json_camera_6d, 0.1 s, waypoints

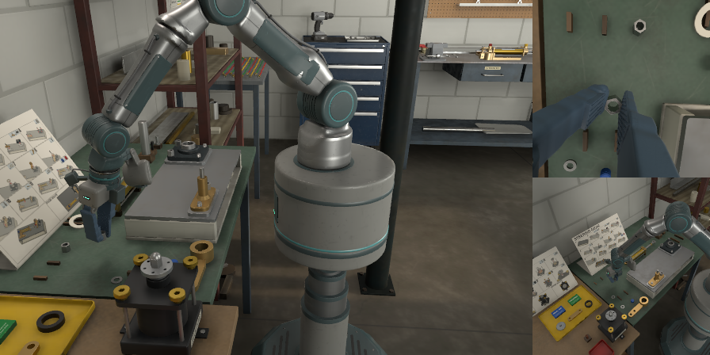R -384 127 1043, -20 87 46, 30 -39 87, 18. Base. Camera 1441, 0 -91 -41
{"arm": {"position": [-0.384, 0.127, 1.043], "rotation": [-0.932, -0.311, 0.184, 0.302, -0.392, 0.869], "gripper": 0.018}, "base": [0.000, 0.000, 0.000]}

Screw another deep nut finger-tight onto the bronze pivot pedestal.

{"arm": {"position": [-0.314, 0.096, 1.062], "rotation": [-0.821, -0.405, 0.401, 0.546, -0.356, 0.758], "gripper": 0.000}, "base": [0.000, 0.000, -0.001]}
